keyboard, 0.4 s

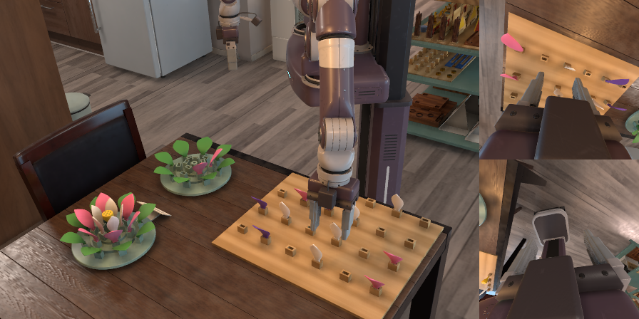R -69 660 1635, 0 100 0, 1 0 100, 94. L 141 742 862, -5 100 -6, -88 -1 48, 58. Base. Camera 872, -4 54 84, 100 7 0

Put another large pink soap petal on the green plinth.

L> d62 f8 s71 k1 e8
